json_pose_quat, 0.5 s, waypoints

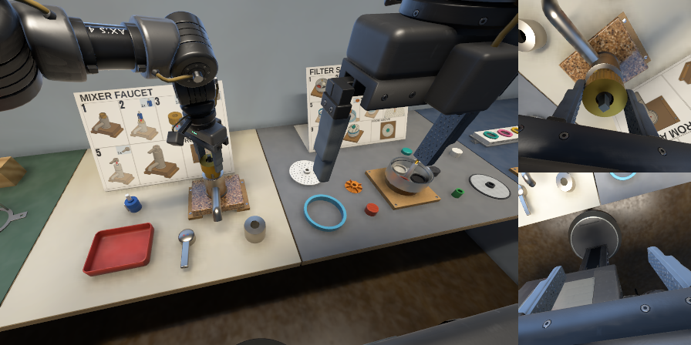R 268 -169 392, 0 0 -100, 0 -100 0, 110. L 564 26 157, 0 0 -100, 76 65 0, 51. Base. Camera 130 -16 541, 69 -14 -71, -20 -98 0
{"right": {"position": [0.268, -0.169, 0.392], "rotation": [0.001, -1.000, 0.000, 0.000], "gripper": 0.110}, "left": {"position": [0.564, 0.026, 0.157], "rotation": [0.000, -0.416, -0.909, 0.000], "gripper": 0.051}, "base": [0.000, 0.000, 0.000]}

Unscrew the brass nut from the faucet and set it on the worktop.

{"left": {"position": [0.563, 0.055, 0.219], "rotation": [0.000, -0.464, -0.886, 0.000], "gripper": 0.040}}
